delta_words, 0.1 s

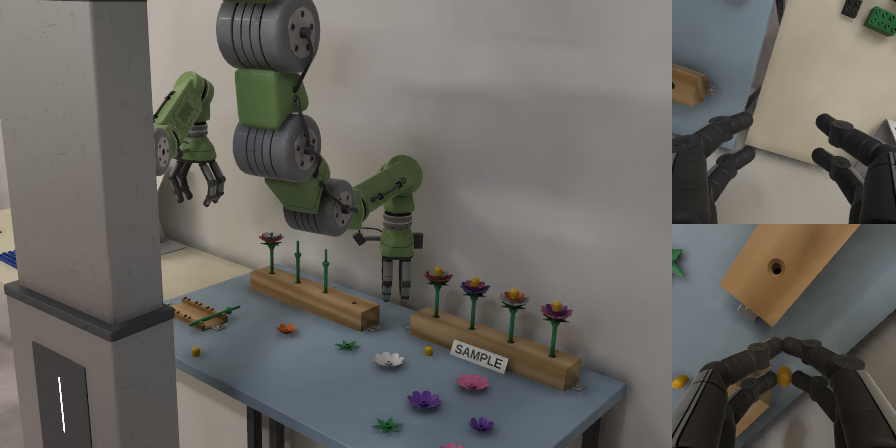R 131 609 1515, 0 100 1, 1 -1 100, 0, tips 18 -7 146, 18 5 146, -18 14 146, -18 -14 146. L -325 478 1794, 0 100 0, -91 0 41, 57, tips 18 36 146, 18 -36 147, -18 -36 146, -18 36 146. Base. Camera 1453, 0 29 96, 100 -1 0

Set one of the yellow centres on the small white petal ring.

R left 11 up 47 away 6 ccw 7t500502499i500497498m500495498r500505498 L tipaway 0t500500500i500500500r500500500
